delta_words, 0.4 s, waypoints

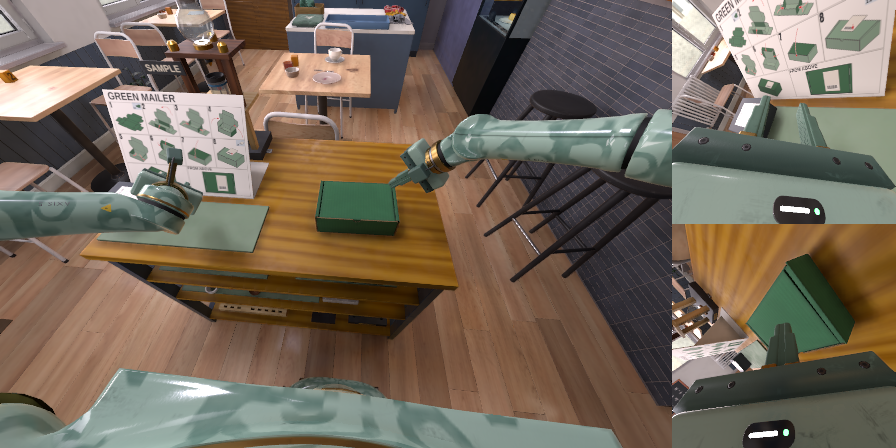R 157 409 451, -52 80 31, 63 60 -50, 0. L -393 373 412, -47 40 79, 72 69 7, 38. Base. Head 6 53. Camera 1346, 0 80 61, 100 0 0

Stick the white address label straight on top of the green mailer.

R right 3 away 31 tipnear 15 cw 21 tipleft 6 L left 71 down 61 away 7 tipnear 15 ccw 9 tipleft 22 B500500500
